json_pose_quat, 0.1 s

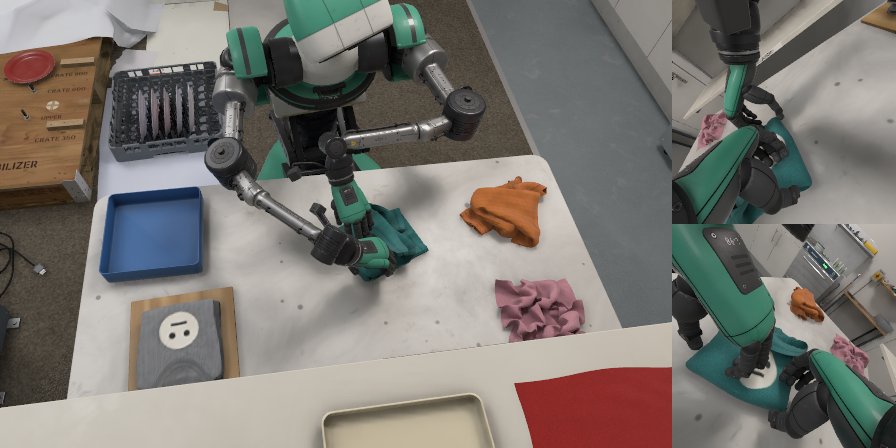R 663 -37 43, 1 0 -100, -17 99 0, 42, tips 15 18 124, 21 75 126, 4 75 125, -13 76 122, -28 78 109. L 555 -61 40, 0 0 -100, -98 -20 0, 42, tips 15 -18 124, 21 -75 125, 4 -75 125, -12 -75 122, -28 -77 109. Base. Camera 1168 -263 1093, -51 15 -85, 25 97 2
{"right": {"position": [0.663, -0.037, 0.043], "rotation": [0.003, -0.085, 0.996, -0.001], "gripper": 0.042, "thumb": [0.015, 0.018, 0.124], "index": [0.021, 0.075, 0.126], "middle": [0.004, 0.075, 0.125], "ring": [-0.013, 0.076, 0.122], "little": [-0.028, 0.078, 0.109]}, "left": {"position": [0.555, -0.061, 0.040], "rotation": [0.000, -0.773, 0.634, 0.000], "gripper": 0.042, "thumb": [0.015, -0.018, 0.124], "index": [0.021, -0.075, 0.125], "middle": [0.004, -0.075, 0.125], "ring": [-0.012, -0.075, 0.122], "little": [-0.028, -0.077, 0.109]}, "base": [0.000, 0.000, 0.000]}

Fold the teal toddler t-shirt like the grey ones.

{"right": {"position": [0.665, -0.033, 0.027], "rotation": [0.002, -0.085, 0.996, -0.001], "ring": [-0.012, 0.076, 0.122]}, "left": {"position": [0.557, -0.063, 0.027], "index": [0.021, -0.076, 0.125], "middle": [0.004, -0.076, 0.125], "ring": [-0.012, -0.076, 0.122]}}
